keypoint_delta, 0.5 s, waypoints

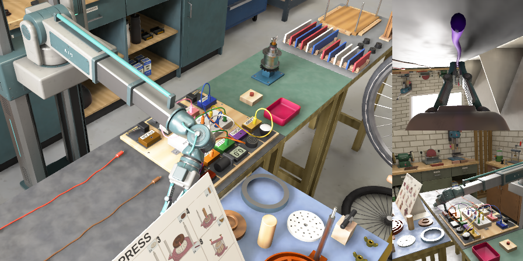R -35 932 777, -38 59 -71, 87 -1 -48, 5. Camera 960, 3 63 77, 100 -5 0

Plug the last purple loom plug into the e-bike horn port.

R553334560523544537503533531
